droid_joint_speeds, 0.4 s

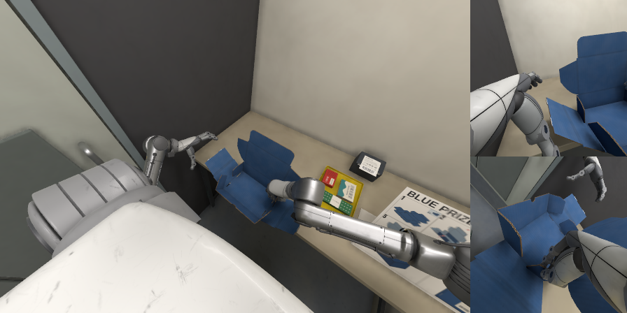R joints 60 26 -93 110 35 -47 13, 472 105 845, 25 -8 -96, -6 99 -10, 0, tips 17 40 134, 27 53 134, 6 54 134, -12 54 130. L joints -14 17 40 124 72 -77 -11, 409 469 927, 29 -49 -82, -95 -6 -31, 104, tips 6 39 115, 25 -142 112, 7 -143 112, -12 -143 108. Torso joints 811. Base. Head 39 50. Camera 113 51 1506, 50 41 -77, 63 -78 0

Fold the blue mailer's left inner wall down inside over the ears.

[0.00, 0.00, 0.00, -0.01, 0.00, 0.00, 0.00, 1.00, 0.000, 0.000, 0.000, 0.000, -0.003, 0.000, 0.000, 0.000, 0.000, 0.000, 0.000, 0.000, -0.03, -0.22, 0.04, -0.53, 0.37, 0.09, -0.16, 0.00, 0.000, 0.000, 0.000, 0.000, 0.000, 0.000, 0.000, 0.000, 0.000, 0.000, 0.000, 0.000, 0.002, 0.000, 0.000, 0.000, 0.00, 0.00]
